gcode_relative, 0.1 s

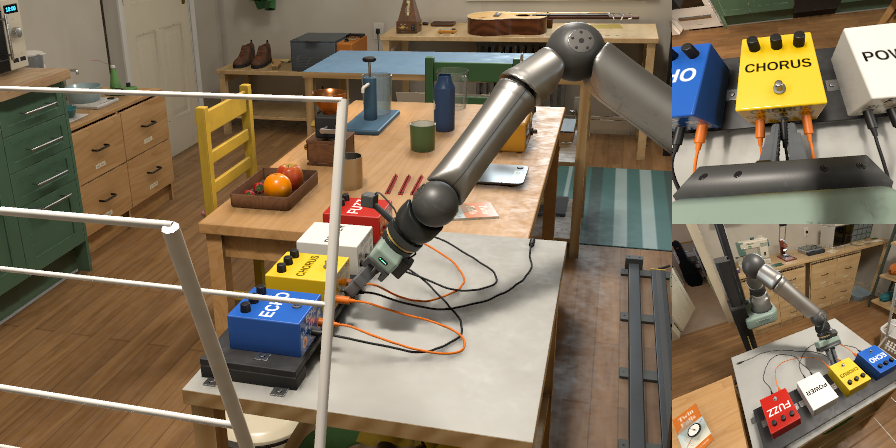R 187 -655 65, 0 -66 -75, -100 0 0, 11. Base. Camera 1487 -242 712, -88 -30 -36, -31 95 -4

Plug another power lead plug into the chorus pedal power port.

G91 G1 X-0.2 Y-3.6 Z0.1 A0.0 B0.0 C0.0 S0.2
